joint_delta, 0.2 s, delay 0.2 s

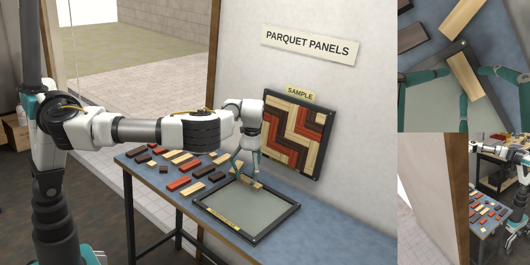R joints 111 54 -113 95 95 -74 90, 663 -349 44, 9 1 -100, 65 -76 5, 57, tips 0 -34 199, 31 17 199, -30 17 200. Torso joints 265. Base. Camera -162 -1114 797, 53 71 -46, 81 -58 5

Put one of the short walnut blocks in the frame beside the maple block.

R517504510650481485479501i501501500m500500500 T501 B500500500
